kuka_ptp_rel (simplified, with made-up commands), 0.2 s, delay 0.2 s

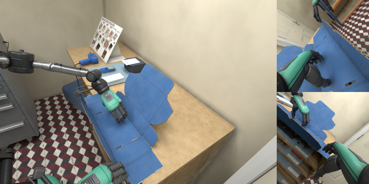R joints -14 19 5 132 24 -53 -4, 445 -225 833, 34 8 -94, 91 20 35, 87, tips 15 -4 125, 21 97 125, 4 97 125, -13 97 121, -28 101 104. L joints 67 30 -69 76 84 -50 -56, 592 40 818, 29 0 -96, -9 100 -2, 70, tips 15 -4 124, 21 -89 125, 4 -89 126, -12 -90 122, -28 -92 108. Torso joints 241. Base. Camera 394 -428 1366, 45 65 -61, 85 -52 7

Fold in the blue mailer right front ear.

R: PTP_REL {A1 -0.04, A2 -1.90, A3 -3.30, A4 -2.62, A5 -2.70, A6 3.96, A7 -0.99}
R: GRIP(71.7)
R: SET_thumb({thumb_x 0.1, thumb_y 5.7, thumb_z 1.1})
R: SET_index({index_x -0.1, index_y -5.2, index_z 0.6})
R: SET_middle({middle_x 0.0, middle_y -3.2, middle_z 0.0})
R: SET_ring({ring_x 0.0, ring_y -1.4, ring_z 0.0})
R: SET_little({little_x -0.1, little_y 0.2, little_z 0.0})
L: GRIP(55.1)
